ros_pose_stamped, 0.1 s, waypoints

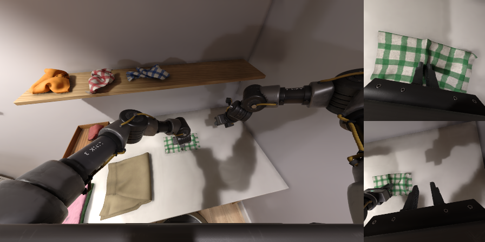R 598 -219 990, 45 13 -88, 28 -96 0, 30. L 589 7 797, 42 6 -90, 15 -99 0, 9. Base. Head 0 48. Camera 129 0 1527, 67 0 -74, 0 -100 0
right_pose: {position: {x: 0.5981, y: -0.2195, z: 0.9900}, orientation: {x: -0.960, y: -0.136, z: -0.241, w: 0.034}}
right_gripper: {position: 0.0297}
left_pose: {position: {x: 0.5891, y: 0.0070, z: 0.7969}, orientation: {x: -0.973, y: -0.073, z: -0.218, w: 0.016}}
left_gripper: {position: 0.0088}
base: {forward: 0.0000, left: 0.0000, turn_left: 0.000}
head: {pan: -0.001, tilt: 0.837}

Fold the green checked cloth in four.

right_pose: {position: {x: 0.5988, y: -0.2192, z: 0.9902}, orientation: {x: -0.960, y: -0.131, z: -0.245, w: 0.032}}
left_pose: {position: {x: 0.5892, y: 0.0070, z: 0.7968}, orientation: {x: -0.973, y: -0.072, z: -0.216, w: 0.018}}
left_gripper: {position: 0.0067}
base: {forward: 0.0000, left: 0.0000, turn_left: -0.001}
head: {pan: -0.003, tilt: 0.838}
